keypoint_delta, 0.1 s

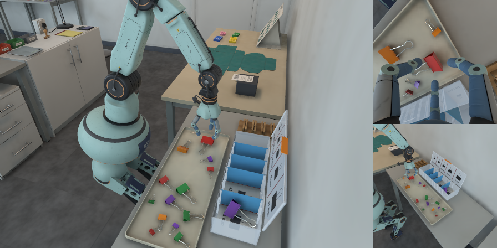R 87 655 850, 1 100 0, 99 -1 11, 59, tips 0 -38 146, 32 19 146, -33 19 146. Base. Camera 714, 0 59 81, 100 0 0

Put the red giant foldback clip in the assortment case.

R497526487t500500500i500500500m500500500 B500500500
